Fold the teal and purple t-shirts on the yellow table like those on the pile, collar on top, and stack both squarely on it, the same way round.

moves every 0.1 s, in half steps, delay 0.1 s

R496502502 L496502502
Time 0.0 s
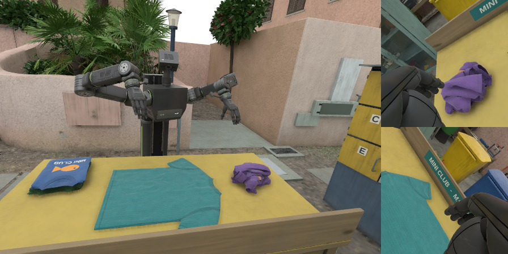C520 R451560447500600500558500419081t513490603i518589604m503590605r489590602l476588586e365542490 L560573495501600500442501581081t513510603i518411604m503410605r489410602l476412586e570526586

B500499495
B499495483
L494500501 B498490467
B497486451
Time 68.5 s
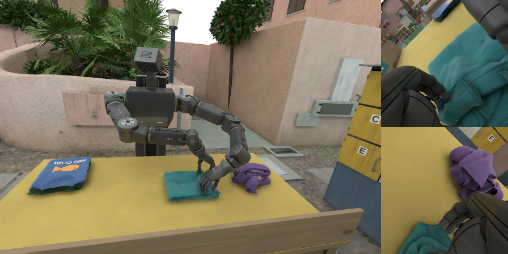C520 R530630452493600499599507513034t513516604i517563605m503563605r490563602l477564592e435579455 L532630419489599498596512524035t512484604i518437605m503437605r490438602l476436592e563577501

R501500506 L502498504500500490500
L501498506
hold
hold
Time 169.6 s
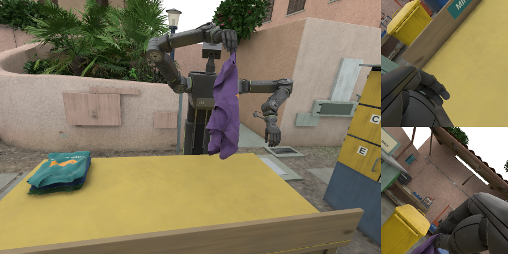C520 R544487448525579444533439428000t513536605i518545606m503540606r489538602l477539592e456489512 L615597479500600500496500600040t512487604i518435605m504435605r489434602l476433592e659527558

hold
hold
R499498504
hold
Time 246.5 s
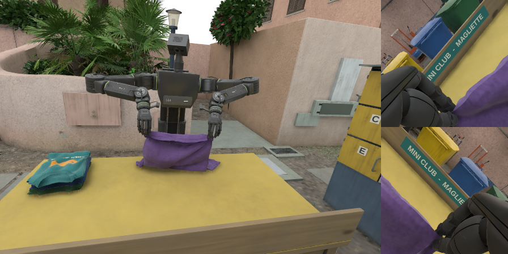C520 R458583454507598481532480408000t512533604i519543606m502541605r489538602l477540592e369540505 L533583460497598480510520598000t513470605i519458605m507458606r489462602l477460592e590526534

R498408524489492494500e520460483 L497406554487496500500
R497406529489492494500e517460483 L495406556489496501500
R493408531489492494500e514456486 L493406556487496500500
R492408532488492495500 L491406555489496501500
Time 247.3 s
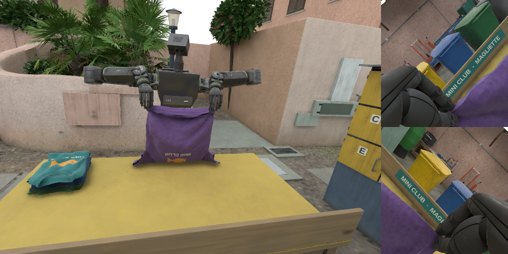C520 R458553463513594470539467414000t512533604i519543606m502541605r489538602l477540592e363531512 L533553476498594467505533594000t513470605i519458605m507458606r489462602l477460592e595514549

R490412531491494495500 L490412544489498501500e526496581
R489414529491496495500 L490414541490500500500
R490416528491498495500 L489416535490500500500
R490422528491498495500e534448468 L489420532492500501500
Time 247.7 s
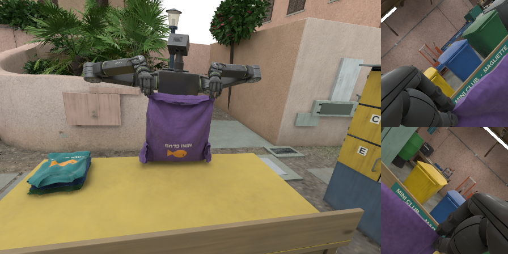C520 R458537468518592464541460418000t512533604i519543606m502541605r489538602l477540592e361527515 L532537484498592460504540592000t513470605i519458605m507458606r489462602l477460592e596508556

R490426525493498496500e531442471 L490424531492500501500
R490432525494498495500e529438477 L490430528493500499500
R489434522494498495500e531436479 L491434526493500499500
R489442522e533436478 L492440522493500499500
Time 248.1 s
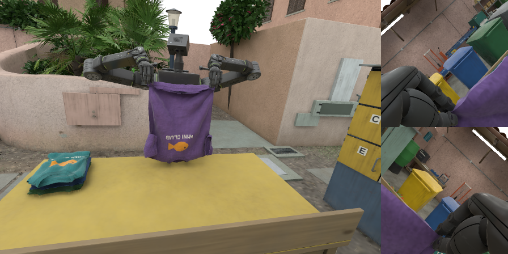C520 R457526472520590461541456420000t512533604i519543606m502541605r489538602l477540592e361524517 L531526488497590456504544590000t513470605i519458605m507458606r489462602l477460592e595505559

R490448518494498498500e532436480 L490446518
R491466511 L493464512
L492480506497500500500
R493494502
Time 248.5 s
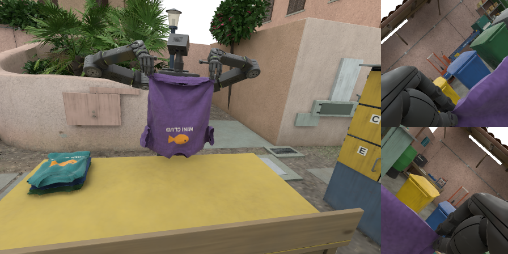C520 R456517475521588458541453421000t512533604i519543606m502541605r489538602l477540592e361519519 L531517491498589454504546588000t513470605i519458605m507458606r489462602l477460592e595502561

L494498501
hold
hold
hold
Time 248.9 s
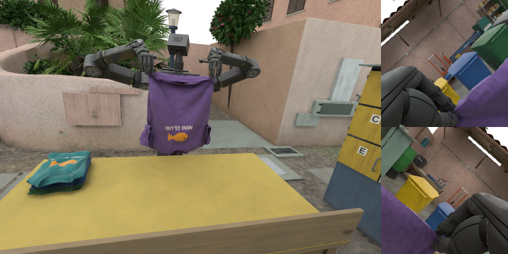C520 R456516475521588458541453422000t512533604i519543606m502541605r489538602l477540592e361519520 L530516491497588453504547588000t513470605i519458605m507458606r489462602l477460592e595502562

hold
R492500501 L494500501
hold
hold
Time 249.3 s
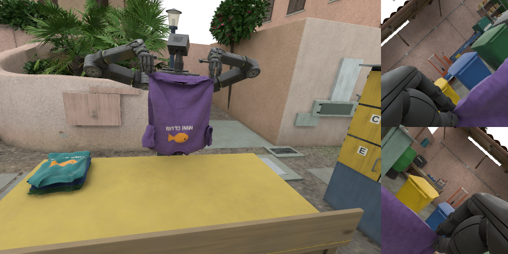C520 R456516475521588458541453422000t512533604i519543606m502541605r489538602l477540592e361519520 L531516491497588453504547588000t513470605i519458605m507458606r489462602l477460592e595502562

hold
hold
L494500501
hold
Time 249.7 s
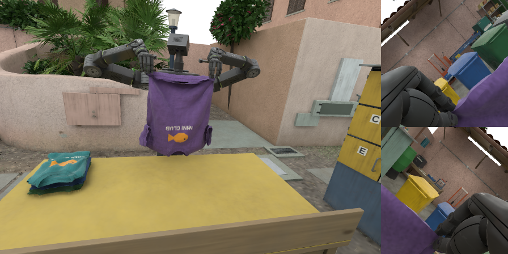C520 R456516475521588458541453422000t512533604i519543606m502541605r489538602l477540592e360519520 L530516491497588453504547588000t513470605i519458605m507458606r489462602l477460592e595502562

hold
hold
hold
hold
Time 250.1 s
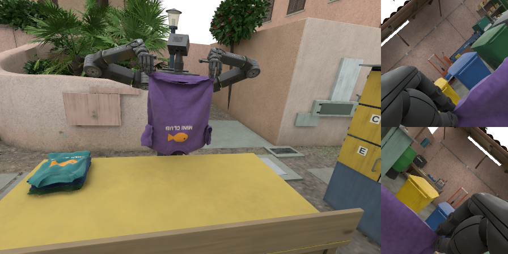C520 R456516475521588458541453422000t512533604i519543606m502541605r489538602l477540592e360519520 L530516491497588453504547588000t513470605i519458605m507458606r489462602l477460592e595502562

hold
hold
hold
hold
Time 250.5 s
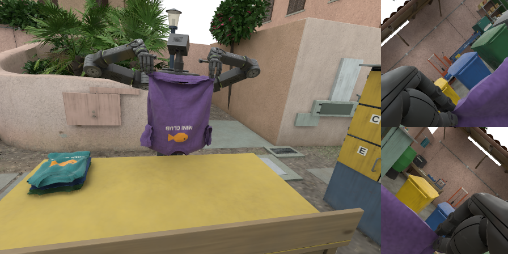C520 R456516475521588458541453422000t512533604i519543606m502541605r489538602l477540592e360519520 L530516491497588453504547588000t513470605i519458605m507458606r489462602l477460592e595502562

hold
hold
hold
hold
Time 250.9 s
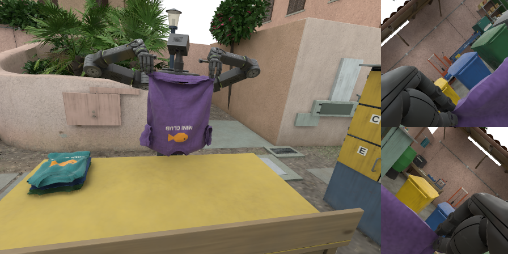C520 R456516475521588458541453422000t512533604i519543606m502541605r489538602l477540592e360519520 L530516491497588453504547588000t513470605i519458605m507458606r489462602l477460592e595502562

hold
hold
hold
hold
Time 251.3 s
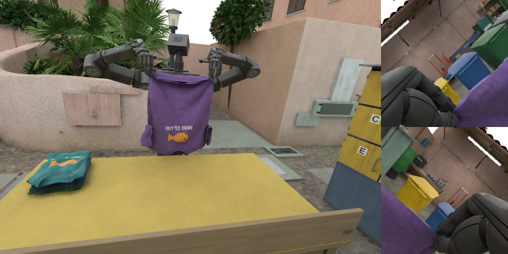C520 R456516475521588458541453422000t512533604i519543606m502541605r489538602l477540592e360519520 L530516491497588453504547588000t513470605i519458605m507458606r489462602l477460592e595502562

hold
hold
B499500500
B491500500
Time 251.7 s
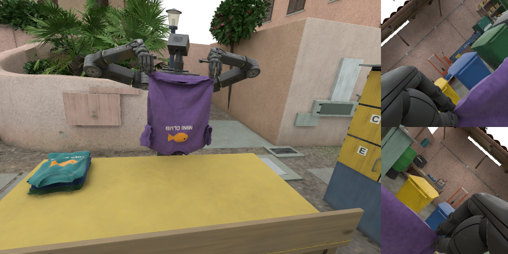C520 R456516475521588458541453422000t512533604i519543606m502541605r489538602l477540592e360519520 L530516491497588453504547588000t513470605i519458605m507458606r489462602l477460592e594502562

B476500500
B460500501
R492496516498500499500 B448500501
B442500501
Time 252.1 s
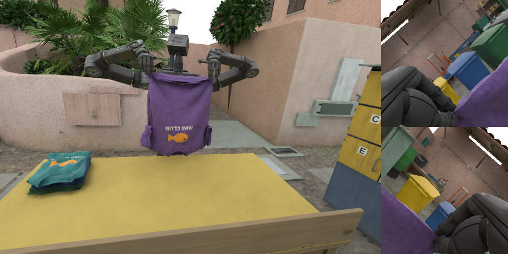C520 R454517485521588459541453422000t512533604i519543606m502541605r489538602l477540592e357519534 L528517501497588453503547588000t513470605i519458605m507458606r489462602l477460592e592502576

R493500502 B440500501
B445500501
B455500501
B469500500
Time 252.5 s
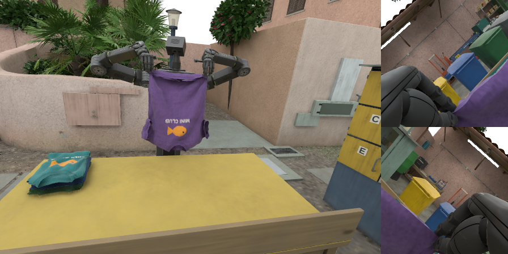C520 R449516510522588458541453422000t512533604i519543606m502541605r489538602l477540592e353519556 L523516527498588452503548588000t513470605i519458605m507458606r489462602l477460592e587502598

B485500500
hold
hold
hold
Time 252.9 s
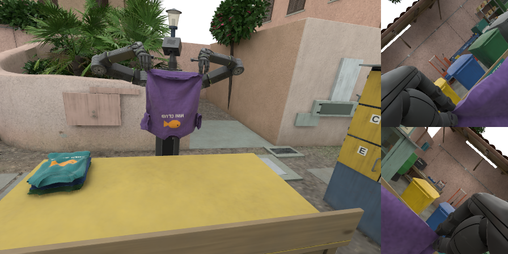C520 R444515518523588457540452422000t512533604i519543606m502541605r489538602l477540592e354518557 L519515535498588452504548588000t513470605i519458605m507458606r489462602l477460592e587504603

hold
hold
hold
hold
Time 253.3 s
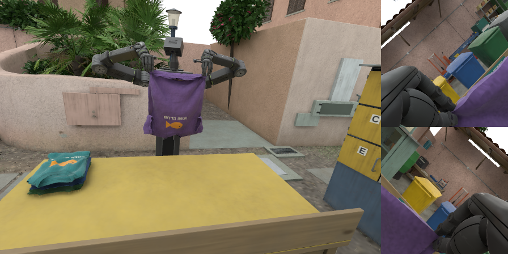C520 R448516516522588458541453422000t512533604i519543606m502541605r489538602l477540592e354517557 L522516533498588452503548588000t513470605i519458605m507458606r489462602l477460592e588504603

hold
hold
hold
hold
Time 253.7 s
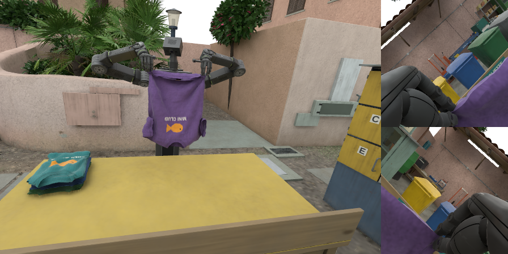C520 R448516515522588458541453422000t512533604i519543606m502541605r489538602l477540592e355517556 L522516532497588453503547588000t513470605i519458605m507458606r489462602l477460592e588504603

hold
hold
R497504495 L497504495
hold
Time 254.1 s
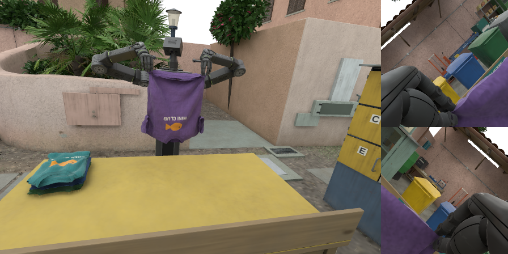C520 R447516516522588458541453422000t512533604i519543606m502541605r489538602l477540592e355517556 L522516532498588453503547588000t513470605i519458605m507458606r489462602l477460592e588504603

hold
hold
hold
hold
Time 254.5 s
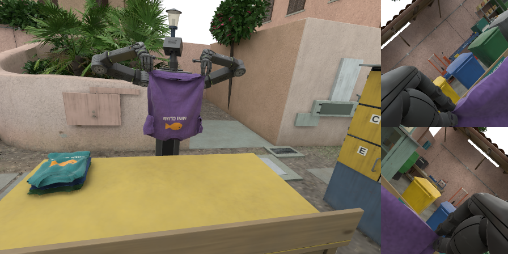C520 R447516515522588458541453422000t512533604i519543606m502541605r489538602l477540592e355517557 L522516532498588453503547588000t513470605i519458605m507458606r489462602l477460592e588504603

hold
hold
hold
hold
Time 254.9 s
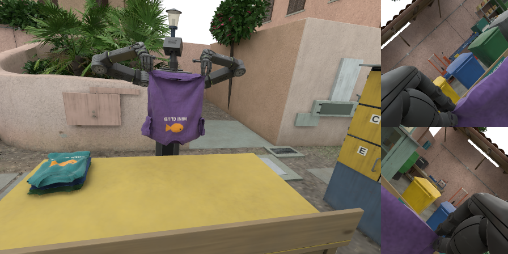C520 R447516515522588458541453422000t512533604i519543606m502541605r489538602l477540592e355517557 L522516532498588453503547588000t513470605i519458605m507458606r489462602l477460592e588504603

hold
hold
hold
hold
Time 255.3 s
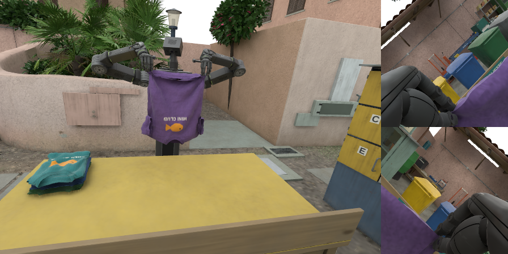C520 R447516515522588458541453422000t512533604i519543606m502541605r489538602l477540592e355517557 L522516532498588453503547588000t513470605i519458605m507458606r489462602l477460592e588504603

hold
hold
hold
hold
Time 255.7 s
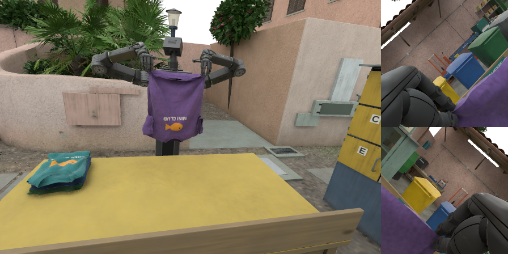C520 R447516515522588458541453422000t512533604i519543606m502541605r489538602l477540592e355517557 L522516532498588453503547588000t513470605i519458605m507458606r489462602l477460592e588504603

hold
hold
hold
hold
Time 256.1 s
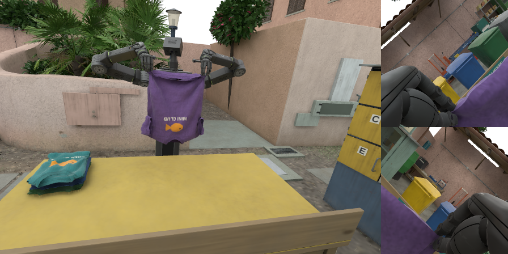C520 R447516515522588458541453422000t512533604i519543606m502541605r489538602l477540592e355517557 L522516532498588453503547588000t513470605i519458605m507458606r489462602l477460592e588504603

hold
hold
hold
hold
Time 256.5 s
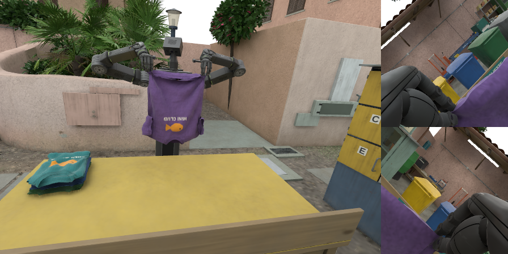C520 R447516515522588458541453422000t512533604i519543606m502541605r489538602l477540592e355517557 L522516532498588453503547588000t513470605i519458605m507458606r489462602l477460592e588504603

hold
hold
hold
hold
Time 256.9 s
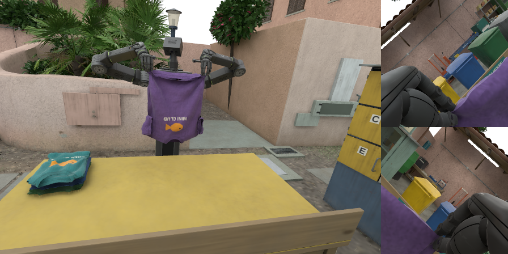C520 R447516515522588458541453422000t512533604i519543606m502541605r489538602l477540592e355517557 L522516532498588453503547588000t513470605i519458605m507458606r489462602l477460592e588504603

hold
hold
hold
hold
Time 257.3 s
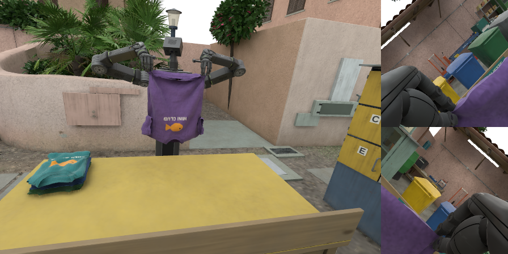C520 R447516515522588458541453422000t512533604i519543606m502541605r489538602l477540592e355517557 L522516532498588453503547588000t513470605i519458605m507458606r489462602l477460592e588504603

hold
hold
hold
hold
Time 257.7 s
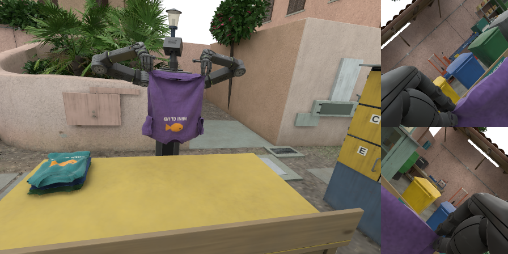C520 R447516515522588458541453422000t512533604i519543606m502541605r489538602l477540592e355517557 L522516532498588453503547588000t513470605i519458605m507458606r489462602l477460592e588504603

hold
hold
R497508497 L498506496
R497520497e515498489 L498518496e514536527
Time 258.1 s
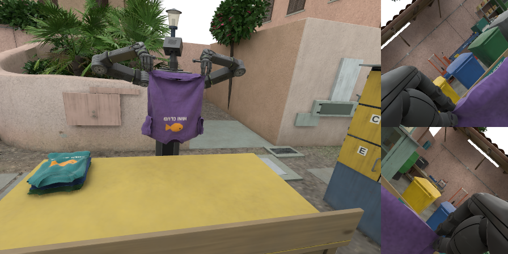C520 R447516515522588458541453422000t512533604i519543606m502541605r489538602l477540592e355517557 L522516532498588453503547588000t513470605i519458605m507458606r489462602l477460592e588504603

R498538496e515516489 L498536496e514554527
R497556495e515532489 L498554496e514570527
R497570495e512540489 L497570495e517578527
R497566495e512538489 L497566495e517576527
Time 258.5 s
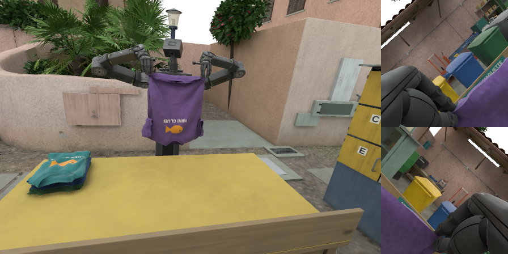C520 R447521516522588458541453422000t512533604i519543606m502541605r489538602l477540592e355521557 L522520532498588453503547588000t513470605i519458605m507458606r489462602l477460592e588508603

R498562496e513536490 L497562497e514574527
R498558496e515536489 L497558497e514574527
R497558497e515536489 L497556497e514574527
R497556497e515536489 L498556496e514574527
